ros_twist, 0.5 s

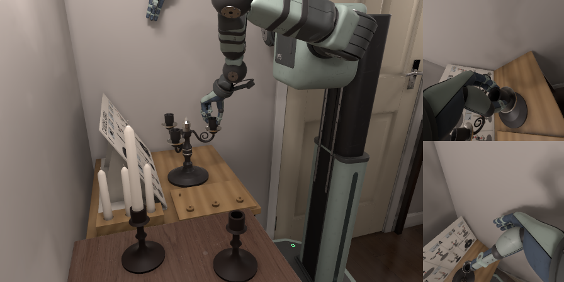R 517 -205 539, 32 34 -89, 20 -94 -28, 81, tips 13 -10 103, 18 89 104, 3 90 105, -11 90 102. L 342 -48 201, 0 0 -100, -60 80 0, 24, tips 15 -21 104, 20 -58 105, 5 -57 105, -8 -36 46. Base. Camera 515 883 515, -16 -91 -38, -98 18 -1

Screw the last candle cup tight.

right_twist: {linear: {x: 0.000, y: 0.000, z: 0.000}, angular: {x: 0.00, y: 0.00, z: 0.00}}
right_gripper: {position: 0.081}
right_thumb: {thumb_x: 0.000, thumb_y: 0.000, thumb_z: 0.000}
right_index: {index_x: 0.000, index_y: 0.000, index_z: 0.000}
right_middle: {middle_x: 0.000, middle_y: 0.000, middle_z: 0.000}
right_ring: {ring_x: 0.000, ring_y: 0.000, ring_z: 0.000}
left_twist: {linear: {x: 0.001, y: 0.001, z: 0.001}, angular: {x: 0.00, y: 0.00, z: -0.13}}
left_gripper: {position: 0.008}
left_thumb: {thumb_x: 0.000, thumb_y: 0.000, thumb_z: 0.000}
left_index: {index_x: 0.000, index_y: 0.000, index_z: 0.000}
left_middle: {middle_x: 0.000, middle_y: 0.000, middle_z: 0.000}
left_ring: {ring_x: 0.000, ring_y: 0.000, ring_z: 0.000}
cmd_vel: {linear: {x: 0.000, y: 0.000}, angular: {z: 0.000}}
